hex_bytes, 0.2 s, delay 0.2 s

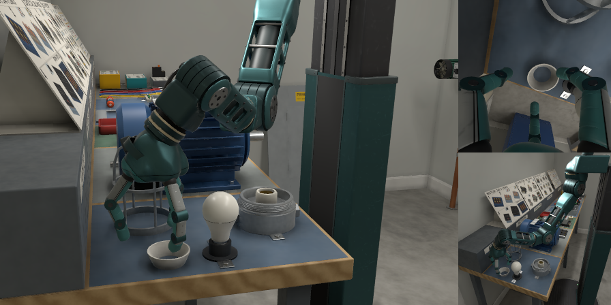R -108 328 709, 0 100 0, 99 0 14, 84, tips 0 -51 152, 43 25 153, -43 25 152. Base. Camera 387, 0 27 96, 100 -2 0

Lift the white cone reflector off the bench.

81D80D8AB8047EE7186ED800800800800800800800800800800800800
